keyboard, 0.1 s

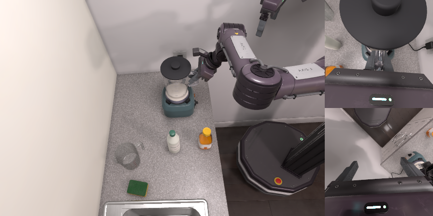R 348 567 708, 0 100 0, -64 0 -77, 110. L 58 750 613, -57 82 8, 13 0 99, 16. Camera 977, -8 85 53, 100 10 0

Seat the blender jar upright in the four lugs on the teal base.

L> x16
